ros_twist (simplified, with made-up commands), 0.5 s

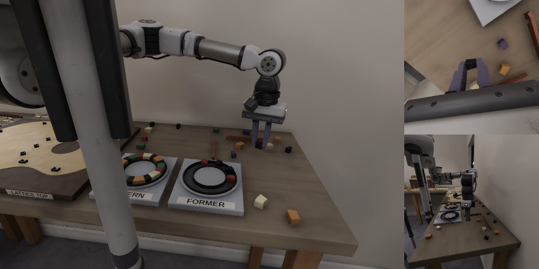R 364 -508 934, 0 -1 -100, 58 81 -1, 20. Base. Camera -157 -253 1220, 89 -14 -44, -14 -99 2

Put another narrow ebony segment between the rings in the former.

twist: {linear: {x: -0.176, y: 0.188, z: -0.002}, angular: {x: 0.00, y: -0.01, z: -0.68}}
gripper: {position: 0.000}
cmd_vel: {linear: {x: 0.000, y: 0.000}, angular: {z: 0.000}}
